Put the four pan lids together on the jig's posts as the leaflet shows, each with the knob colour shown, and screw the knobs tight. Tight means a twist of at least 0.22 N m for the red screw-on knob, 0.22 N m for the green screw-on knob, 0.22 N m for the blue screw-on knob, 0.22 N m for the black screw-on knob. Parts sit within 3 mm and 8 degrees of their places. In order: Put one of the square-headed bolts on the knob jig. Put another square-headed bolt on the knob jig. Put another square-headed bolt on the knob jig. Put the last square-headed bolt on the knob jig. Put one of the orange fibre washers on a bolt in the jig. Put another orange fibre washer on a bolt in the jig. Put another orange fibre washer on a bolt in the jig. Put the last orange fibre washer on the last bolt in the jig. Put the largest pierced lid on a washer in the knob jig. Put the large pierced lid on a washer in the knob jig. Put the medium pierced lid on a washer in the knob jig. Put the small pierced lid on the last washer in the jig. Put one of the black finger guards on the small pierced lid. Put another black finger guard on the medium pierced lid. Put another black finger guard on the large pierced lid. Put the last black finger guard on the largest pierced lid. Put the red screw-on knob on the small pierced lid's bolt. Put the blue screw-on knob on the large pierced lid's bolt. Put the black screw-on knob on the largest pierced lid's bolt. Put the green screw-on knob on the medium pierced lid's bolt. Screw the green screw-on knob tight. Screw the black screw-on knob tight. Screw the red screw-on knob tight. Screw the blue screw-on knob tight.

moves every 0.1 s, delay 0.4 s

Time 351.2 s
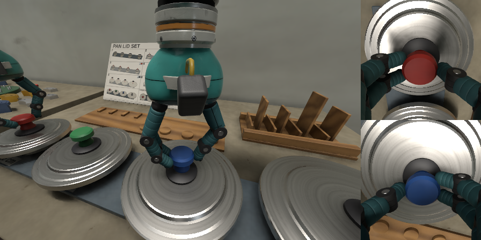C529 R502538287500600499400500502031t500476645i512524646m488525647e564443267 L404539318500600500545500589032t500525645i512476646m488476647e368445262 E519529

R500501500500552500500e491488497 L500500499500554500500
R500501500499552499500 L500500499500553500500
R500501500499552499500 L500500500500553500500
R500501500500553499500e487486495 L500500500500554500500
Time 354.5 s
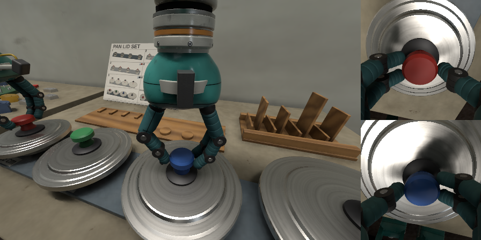C529 R502539287499600500599501515036t500473645i512526646m488527646e543424260 L404539318500600500503500400036t500527645i512474647m488474647e367445262 E519529

R500500500501446501500t500498500i500502500e516513505 L501501500500445499500t500501500
R501499500501446501500 L500500500500446499500i500499500
R500500500500447501500e512512504 L499500500500447500500
R501501500500447500500 L500500501500446500500
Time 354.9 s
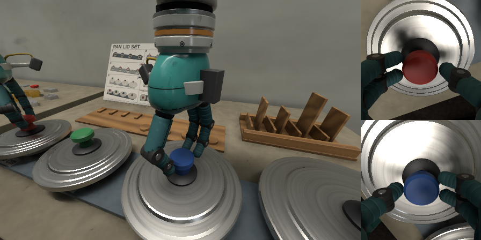C529 R502539286499600499557501582039t500471645i512527646m488529646e551430263 L404539318501600500575500434041t500530645i512472647m488471647e367446262 E519529

R501500501501446500500 L500500501500446499500
R500499500501446501500e510511502 L500500501500446499500
R500500500500446501500 L500500500500445500500
R500500500500447501500e507510502 L500500500500446500500
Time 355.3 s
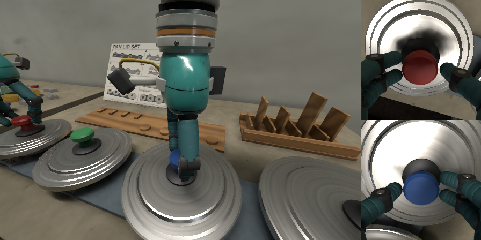C529 R502539286499600499479501598042t500470645i512529646m488529646e557436265 L404539318501600500599499510042t500530645i512471647m488471647e367446262 E519529

R501501501501447501500 L500501500500446499500
R500500501501446501500e506508502 L499500501500446499500
R500500500501446500500 L499499500500446500500
R500500500501446500500 L499500500500445500500
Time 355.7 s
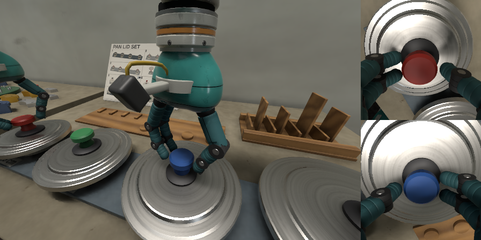C529 R502539287499600499414500551042t500470645i512529646m488529646e562441266 L404539318500600500560499580043t500530645i512471647m488471647e367446262 E519529

R500499501500446501500e504508501 L500500500500445499500
R500500501500447501500 L500501500499446499500
R500500500501446501500e502506500 L500500500499446500500
R499501500501446501500 L500500499500446500500
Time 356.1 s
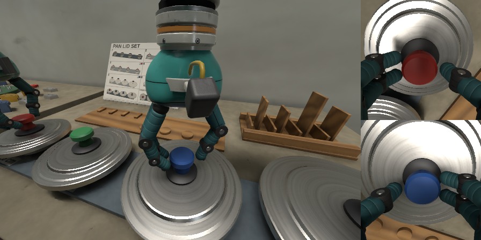C529 R502539287499600499404499472042t500470645i512529646m488529646e565445267 L404539318500600501482499598043t500530645i512471647m488471647e368445262 E519529

R499500501501446500500 L499500499501446500500
R500501500500446500500e502507501 L500501499500446499500
R499499500501446501500 L500499500500446499500
R499500499501447501500e502504501 L500500500500446500500
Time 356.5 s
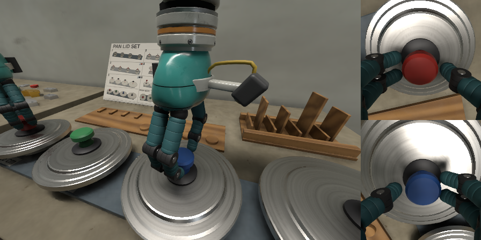C529 R502539287499600499454499411042t500470645i512529646m488529646e566449267 L404539318500600500416500554043t500530645i512471647m488471647e367446262 E519529

R500501499501446501500 L500500499500449500500
R500500500501446501500e502504500 L500500499500469500500
R500499500501450500500 L500500500500489500500
R500500500500469500500
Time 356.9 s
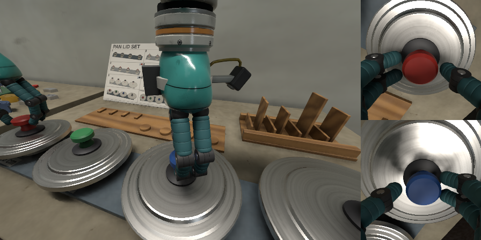C529 R502539287500600499534500406042t500470645i512529646m488529646e568452267 L403539318500600500403500475043t500530645i512471647m488471647e367446262 E519529

hold
hold
R500500500500500500500 L500499500
hold
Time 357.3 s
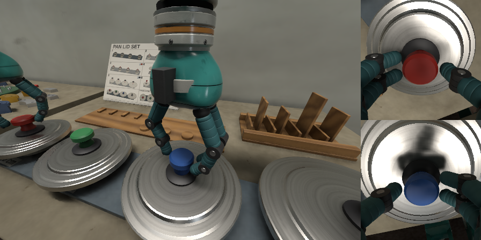C529 R502539287500600500589500454042t500470645i512529646m488529646e568454268 L404539318500600500420500440043t500530645i512471647m488471647e367446262 E519529

Rt500504500i500497500m500496500 Lt500497500i500504500m500505500
R499500500500501500500t500505500i500496500m500495500 L500500500500501500500t500496500i500505500
R499500500500502500500 L500500500500502500500i500505500m500505500
R500499500500503500500t500505500i500496500m500495500 L500500500500504500500t500496500i500505500m500505500
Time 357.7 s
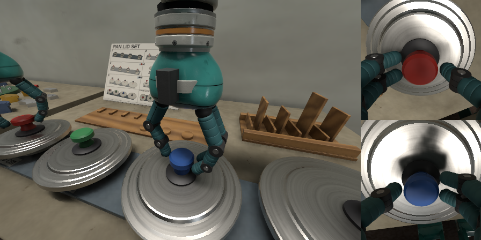C529 R502539287500600500591500458042t500470645i512529646m488529646e569455268 L403539318500600500420500440043t500530645i512471647m488471647e367446262 E519529

R500499500500505500500t500499500i500496501m500500499 L500500500500505500500t500501501i500505500m500501500
R500500500500508500500t500499500m500501500 L500500500500507500500t500497499i500503499m500503499
R500500500500513500500t500503499i500499500m500497499 L500500500500513500500t500491497i500506498m500507498
R500500500500528500500t500510498i500496499m500493499e498495500 L500501500499529500500t500484495i500509497m500511497
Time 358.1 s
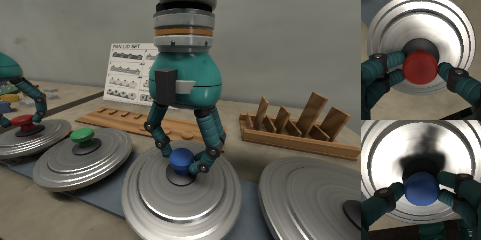C529 R501539287500600500590500456035t500473645i512525646m488526647e568455268 L404539318500600500418500442035t500527645i512475647m488475647e367446262 E519529

R500500500500544499500t500511497i500495498m500492498 L500501500499545500500i500510497m500511497
R500500500499552499500t500511497i500493498m500491498 L500500501500552500500t500485496i500512497m500512497
R501500500499553500500m500490498e498494499 L500500501500553500500
R501500500499553500500 L500500501500553500500
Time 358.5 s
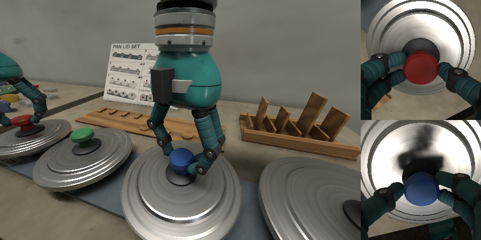C529 R502539287499600500581500441034t500473645i512524647m488526646e568455268 L404539318500600500409500458033t500526645i512476646m488477647e367446262 E519529

R500500500499553499500i500493498 L500500500500553500500
R500501500499553499500e496493500 L500500500500554500500
R500500500500553499500 L500500501500553501500
R500500500500553499500 L500500501500553501500
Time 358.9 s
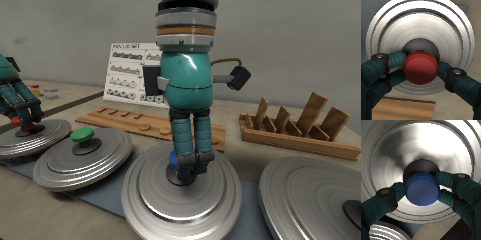C529 R502539287499600500517500401032t500475645i512524647m488526647e568452267 L404539318500600499406500533032t500525645i512476646m488477647e367446262 E519529

R500501500499553499500m500490497e497493499 L501500501500554500500
R500501500499553500500 L501500500499554500500
R500500500499553500500t500511497i500492498m500489497e496492499 L500500500500553501500
R500500500499554499500t500512496i500491497m500488497 L500501500500553500500
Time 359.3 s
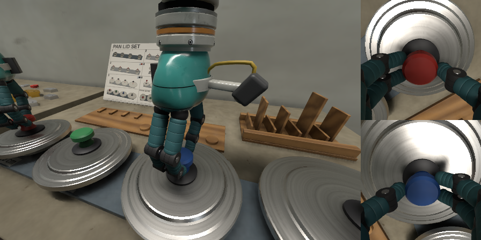C529 R502539287500600500441499420032t500475645i512523646m488525647e566449267 L404539318500600499458500591032t500525645i512476647m488477647e367446263 E519529

R500501500500553499500t500511497i500493498m500490498 L501500500500553500500
R500501500500553499500t500510497e494490498 L501500500500554500500
R500501500499553500500t500511497m500490497 L500501500500554501500
R500501500499552500500t500512496i500492497m500488496e493490498 L500501500500553501500
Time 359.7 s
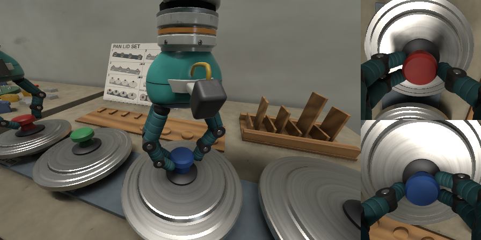C529 R502539287499600499401499487032t500475645i512523646m488525647e565446267 L404539318499600500537501593032t500525645i512476647m488477647e367447263 E519529

R500501500499553499500t500514495i500490497m500487496 L501500500499553500500
R500501500499553499500t500515495 L500500500499553500500
R500501501500553499500e490488497 L500501500500553500500
R500501500500553499500 L500500499500554500500
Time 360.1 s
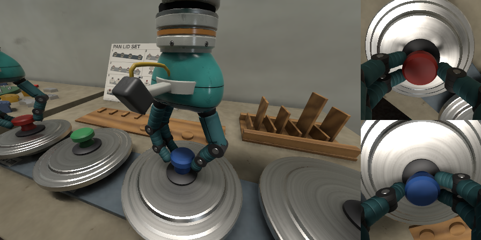C529 R502539286499600499422500562032t500475645i512523646m488525647e562442266 L404540318499600500593501537032t500525645i512476647m488477647e367447263 E519529

R500501500500553499500e487487496 L500500499500554500500
R500501501499554500500 L500501500500554500500
R500501500499553500500e485488496 L500501500500553501500
R500501500500553499500 L500500500499554501500
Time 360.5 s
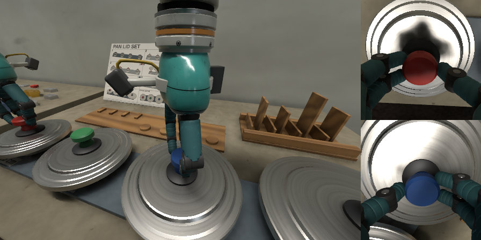C529 R502539286499600499490500600031t500475645i512523646m488525646e558437265 L404539318500600500591500459032t500525645i512476647m488477647e367447263 E519529

R500501500500553499500 L499500500499553500500
R500501500499553499500e482488494 L499501500500553500500
R500502500499553499500 L500501500500550500500
R500502500499553499500 L500500500500531500500
